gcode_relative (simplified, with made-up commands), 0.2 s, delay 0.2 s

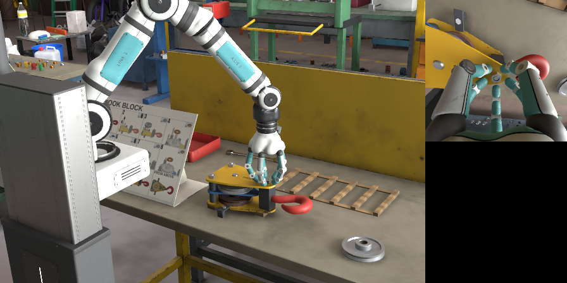R 433 -320 118, -1 0 -100, -67 -74 0, 37, tips 0 -26 146, 25 -8 146, 16 21 147, -16 22 147, -25 -8 147. Base. Camera -907 -1144 833, 74 57 -35, 59 -80 -4

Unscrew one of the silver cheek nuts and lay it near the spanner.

G91 G1 X0.2 Y0.3 Z-0.1 A0.0 B0.1 C-22.6 S37.2
